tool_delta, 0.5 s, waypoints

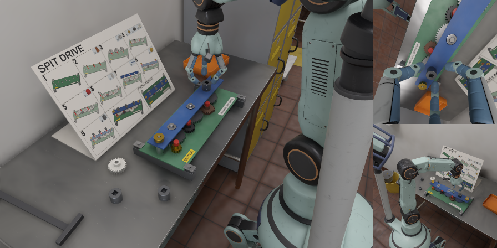R 63 489 769, 0 100 -1, -86 1 51, 48, tips 0 -32 146, 27 16 146, -28 16 146. Base. Camera 1499, 1 67 75, 100 -1 0

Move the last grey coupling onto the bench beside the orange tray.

R465507521500499500500t500500500i501500500m500500500 B500500500
